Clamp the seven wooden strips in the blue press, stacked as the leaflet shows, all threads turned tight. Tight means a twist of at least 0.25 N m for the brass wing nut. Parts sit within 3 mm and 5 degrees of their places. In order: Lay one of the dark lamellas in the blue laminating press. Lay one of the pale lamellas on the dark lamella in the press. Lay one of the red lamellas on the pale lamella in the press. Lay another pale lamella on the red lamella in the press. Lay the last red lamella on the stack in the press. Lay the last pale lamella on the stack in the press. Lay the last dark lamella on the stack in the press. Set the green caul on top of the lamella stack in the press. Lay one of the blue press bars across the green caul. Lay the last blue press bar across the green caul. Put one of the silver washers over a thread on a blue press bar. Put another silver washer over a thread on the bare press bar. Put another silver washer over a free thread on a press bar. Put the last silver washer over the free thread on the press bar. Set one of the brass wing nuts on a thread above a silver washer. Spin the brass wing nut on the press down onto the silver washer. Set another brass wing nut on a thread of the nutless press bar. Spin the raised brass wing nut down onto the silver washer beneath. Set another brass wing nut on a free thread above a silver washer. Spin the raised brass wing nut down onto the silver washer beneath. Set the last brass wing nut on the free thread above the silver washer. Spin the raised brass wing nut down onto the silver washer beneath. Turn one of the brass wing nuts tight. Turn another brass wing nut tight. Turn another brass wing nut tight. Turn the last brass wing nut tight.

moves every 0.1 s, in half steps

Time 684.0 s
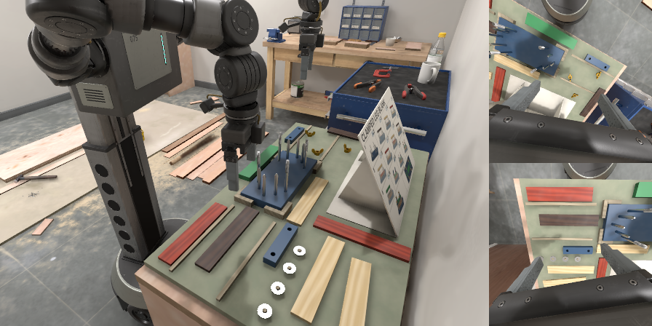C533 R498592379500600500532500595110e442503361 L550569491500600500532500595110e509491538

hold
B496500495
B486500481
R496498498 L496498498 B472501463
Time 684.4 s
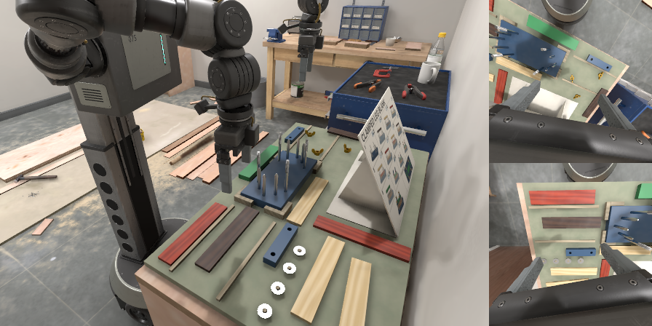C533 R492593377499600500535500594110e437503361 L548570487499600500535500594110e507491537

R488496497 B460502447
R482494497 L483490495 B452503437
B449503434
B451503437
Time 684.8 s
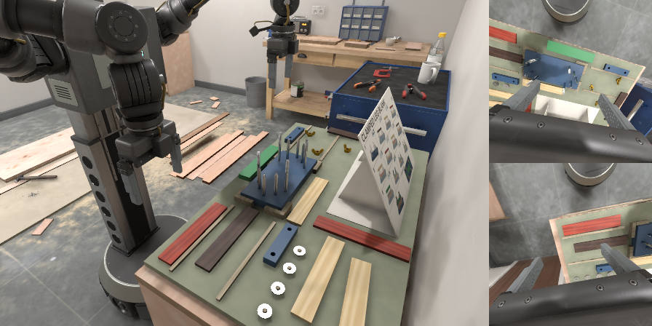C533 R447592369500600500551500586110e396503362 L523569466500600500551500586110e495491523

B459502448
B471501463
R513504501 L513508501 B485500481
B500500493
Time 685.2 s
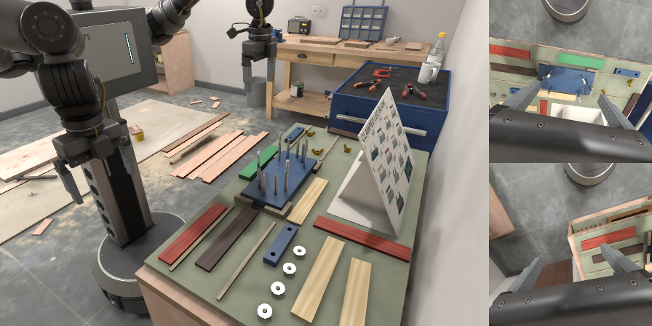C533 R426592369501600500559500581110e368503367 L510569459500600500559500581110e486491516

R510504497 L509504499 B514500493
L509504499 B529500486
R506504496 B541499480
B551499475
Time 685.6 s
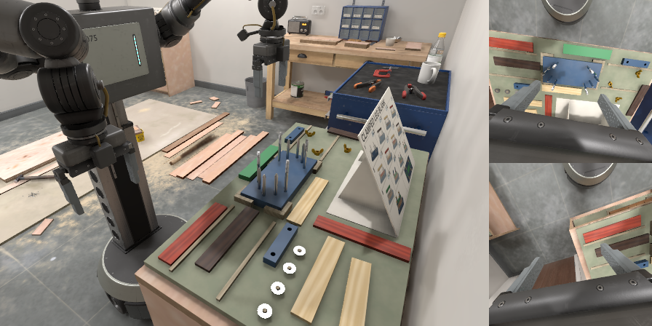C533 R431592359500600500562500578110e372504361 L519569445500600500562500578110e494491506

R500504494 L501504492 B558499472
B562499471
L500500500 B563498470
B560498471
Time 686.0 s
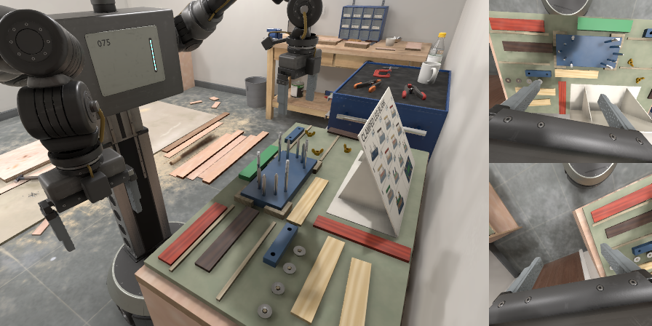C533 R438592337500600500569500573110e379503345 L533570415500600500569500573110e513491480

B554499475
B545499481
B533500485
R499496508 L496496509 B520500490
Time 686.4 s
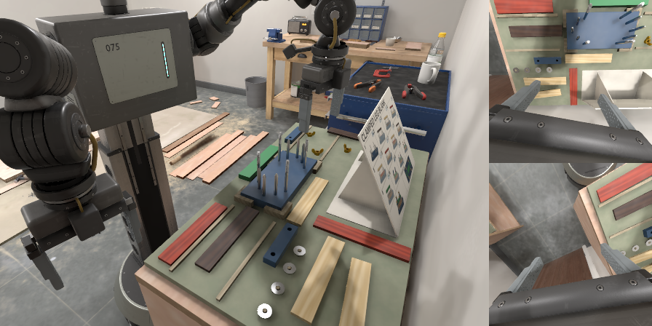C533 R442593323500600501572500569110e384504333 L541570396500600500572500569110e526491458

hold
R497494507
hold
hold
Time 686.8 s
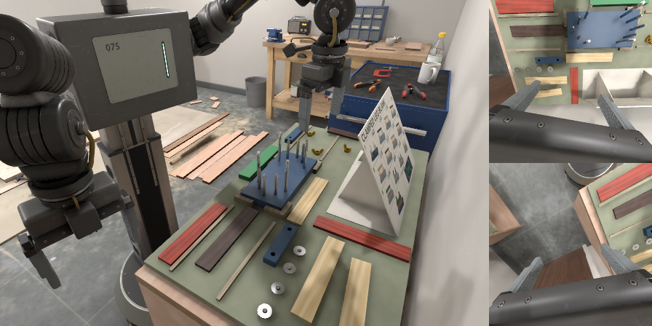C533 R441592322500600500573500569110e384504332 L541569395500600500573500569110e527491456

hold
L517512526500498500460
L531520562500496500460
L544528598500494500460
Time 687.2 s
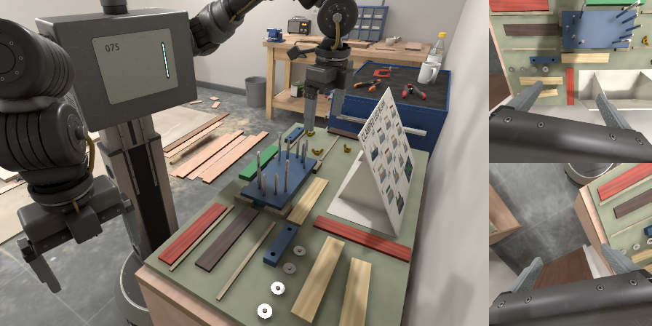C533 R442593321500600500573500569110e384504332 L545572402500600500572500570095e531491462

L553534614500494500460e563510601
L559540621500494500465e558512608
L558540618500494500500e551516609
L556540616502494501500e543522606
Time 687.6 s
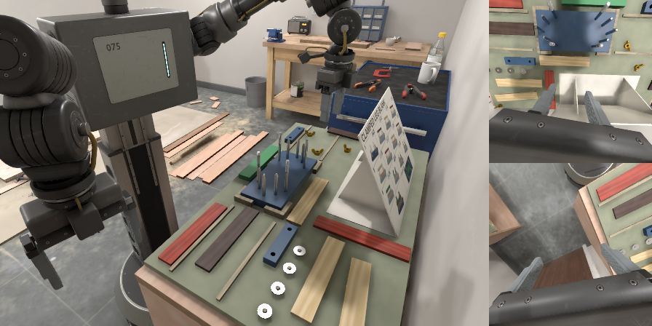C533 R442592322500600500573500569110e384504332 L555579423500600500569500573053e543494483

L555538615502494501500e536526603
L556540618500492500500e530528601
L559540621500492500500e524532605
L557540620500494500500e518532600
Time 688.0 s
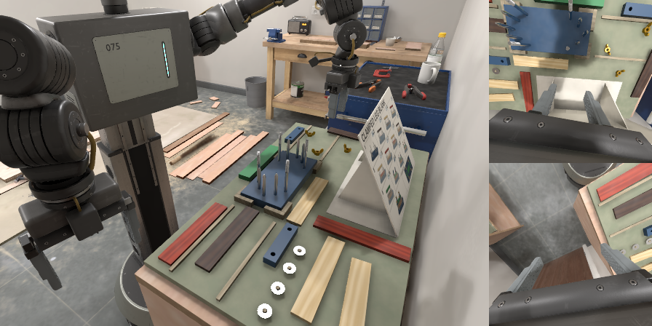C533 R442592322500600500573500569110e384503332 L568588450500600500565500576053e550500504

L556542618502494501500e514540594
L556544616502492501500e514552594
L556544616500492500500
L556546616501494498500
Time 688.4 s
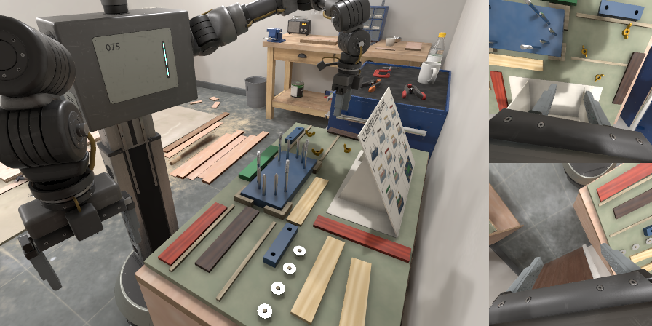C533 R442592322500600500573500569110e384503332 L579597473499600499561501579053e552509523

L556548618501494498500
L555550615501494498500e495554569
L555552613500492500500e494554562
L554558611502492501500e494556552
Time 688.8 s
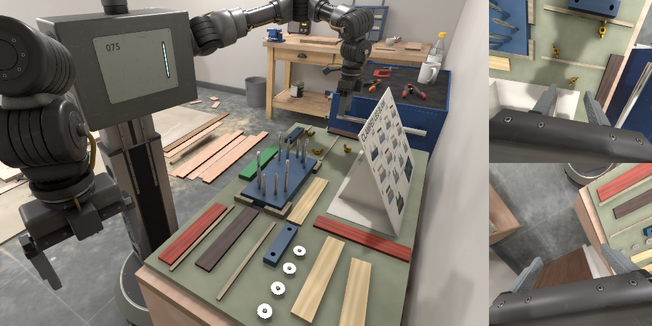C533 R442592322500600500573500569110e384504332 L591607496499600499557501582053e551520538

L554562606501494498500e496560542
L552568605501494498500e498562532
L551574603501494498500e497554523
L546584590e503550503
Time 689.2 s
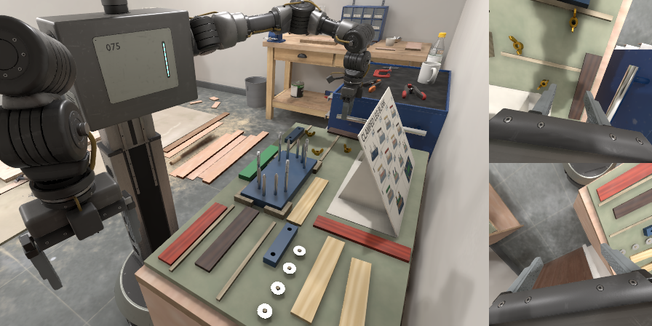C533 R442592322500600500573500569110e384503332 L601622517499600500554501584053e551531545

L538588572501498498500e507556494
L524574542501498498500e506548490
L511556520e507532492
L504530502e500518494
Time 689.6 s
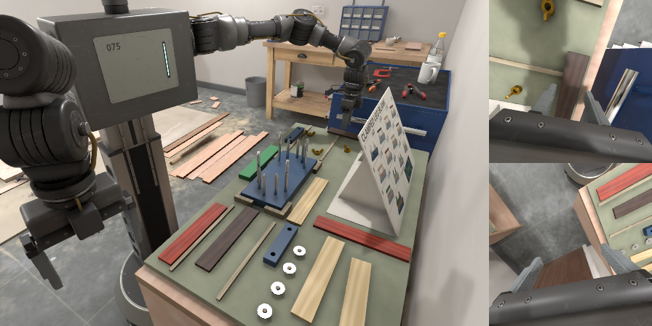C533 R442592322500600500573500569110e384503332 L605635526499600500553500585053e552540543

Le503506499
hold
hold
L501500498
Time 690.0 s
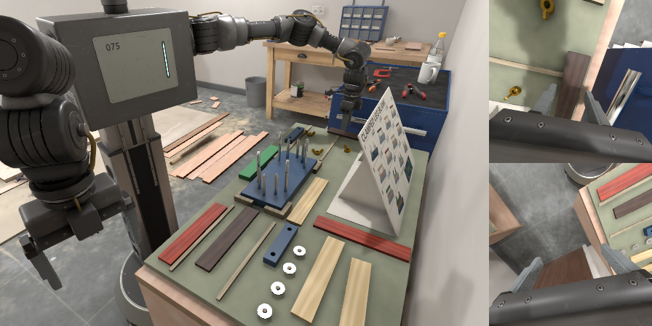C533 R442592322500600500573500569110e384503332 L605636525500600500553500585053e552541543

hold
hold
hold
L509510495501500503500
L518520492502500505500
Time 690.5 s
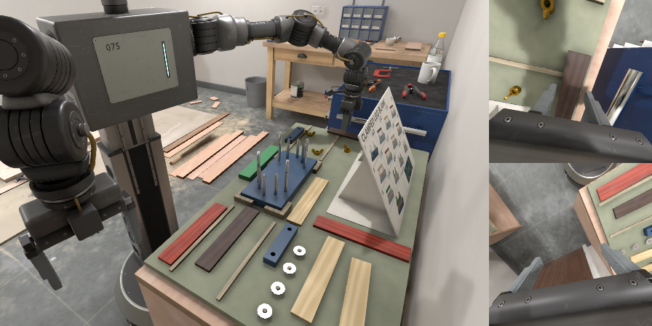C533 R442592322500600500573500569110e384503332 L606636525500600500553500585053e553541541

L522530489504500506500
L517532490e515534452
L509530495
L502526501502500501500
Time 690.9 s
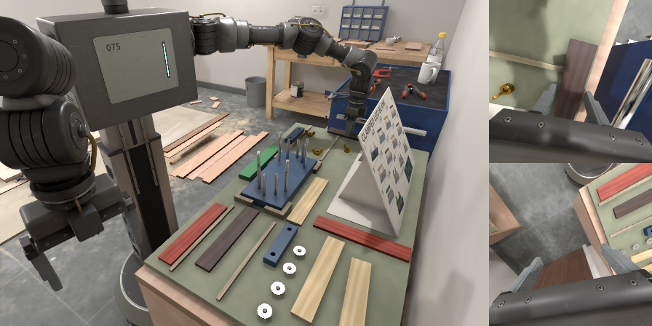C533 R442593322500600500573500569110e384503332 L609643523496600502553500585053e556547531

L501516503
L501508498
L500502500
hold
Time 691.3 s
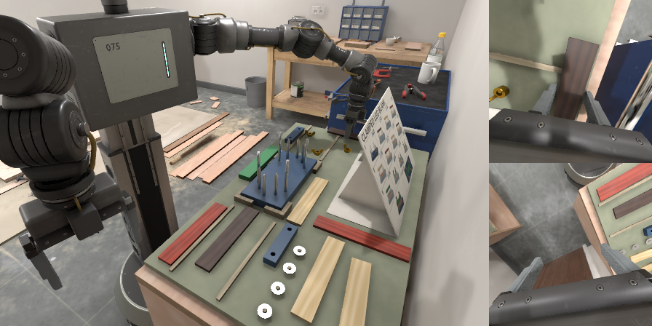C533 R442592322500600500573500569110e384503332 L609645523496600503553500585053e556549529

L499500502
L499500502498500499460
L500500500500500500460
L500500500500500500460
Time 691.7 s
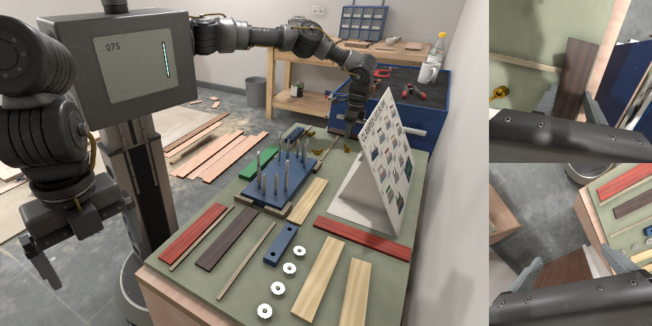C533 R442592322500600500573500569110e384503332 L609645523496600502553500585047e556549530

L500500500500500500490
L500500500500500500490
L500500500500500500490
hold
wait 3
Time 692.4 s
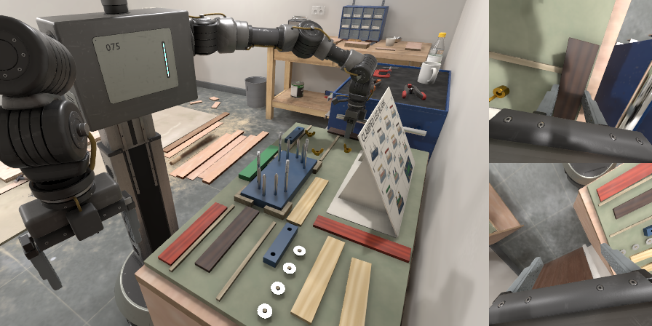C533 R442592322500600500573500569110e384503332 L609645523496600502553500585044e556549530

L498470499
L496436498499502497500
L484404487497510497500
L464390472497520497500
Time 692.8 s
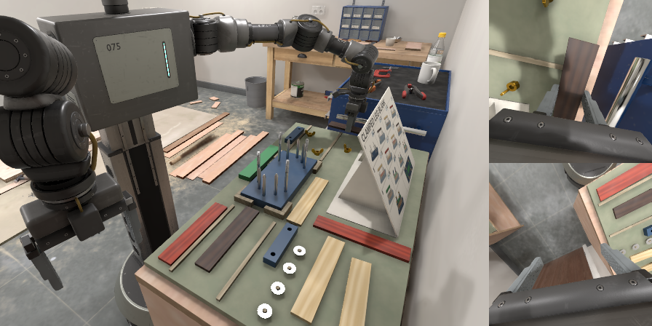C533 R442592322500600500573500569110e384503332 L608635523498600502555500583044e554542536

L442392452498532499500
L425408439498542499500
L414424424498550499500e480468539
L409434416498556499500e488462519
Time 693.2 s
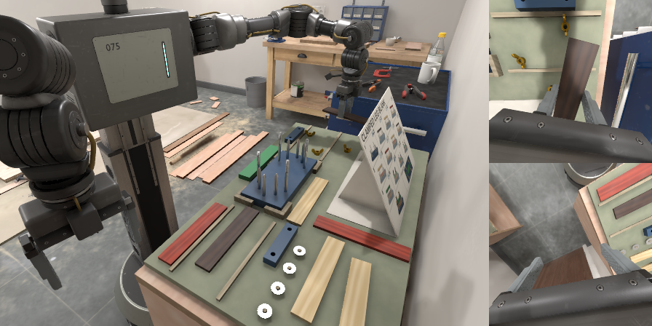C533 R442592322500600500573500569110e384503332 L595615511501600501575499566044e549534548

L405444410499560502500e497458497
L403454409499560502500e503458482
L403462404499560502500e508462469
L404466402499560502500e513456453
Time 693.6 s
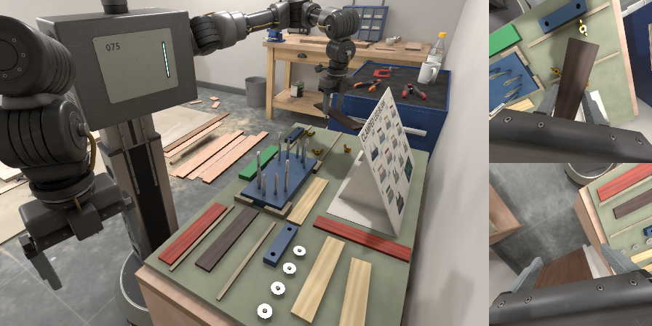C533 R442592322500600500573500569110e384503332 L576606493501600500595499530044e549526546

L402472402500562504500e516454440
L397478402500562504500e517454427
L397486402501562503500e518460414
L395494401499562502500e516464403
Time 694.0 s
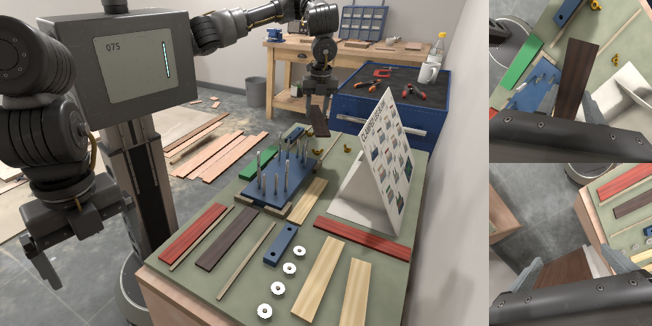C533 R442592322500600500573500569110e384503332 L557601474501600501599499489044e553518532

L397508402499560502500e515472389
L403526404499554502500e513486382
L420550416499544502500e511506383
L437568433498530504500e507524397
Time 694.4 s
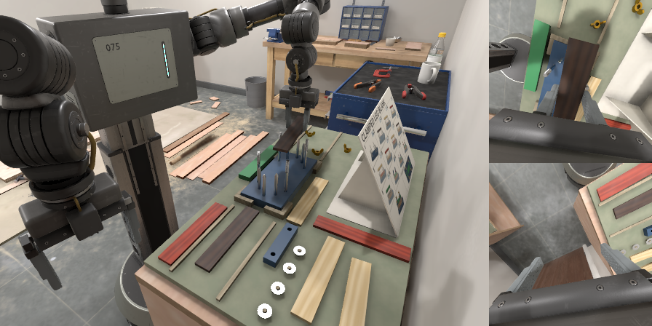C533 R442592322500600500573500569110e384504332 L538605456501600500588499453044e555514510

L463568459498516504500e508538432
R499498502 L483552482499506502500e509542467
R501498503 L496530498e507532492
hold
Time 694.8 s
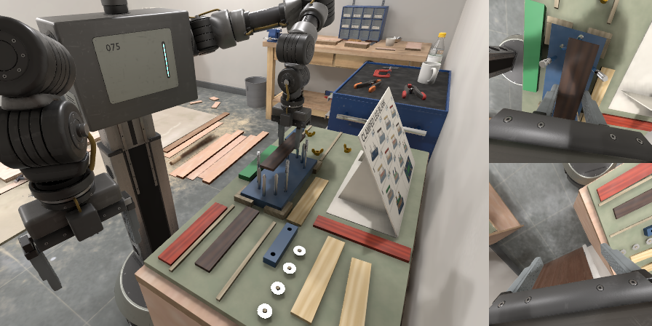C533 R442592322500600500573500569110e384503332 L534616451500600500585500447044e557521501

R497500501 L498500499
hold
hold
hold
